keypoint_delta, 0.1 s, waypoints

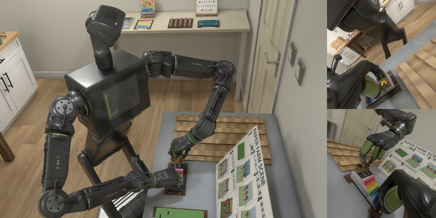R -31 1027 781, 28 92 29, 89 -36 28, 0, tips 21 44 80, 17 48 125, 6 44 74, -10 40 66, -22 38 60. L 7 987 886, 1 100 0, 99 -1 -17, 17, tips 15 -34 124, 24 -65 125, 6 -66 124, -10 -40 59, -22 -40 53. Base. Camera 1069, -5 63 78, 100 7 0

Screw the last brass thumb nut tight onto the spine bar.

R500500500500500500500500500t500500500i500501500m500500500r500500500l500500500 L498498499498500479506501522t500505500i500499500m500501501r500500505l500500502 B501500500
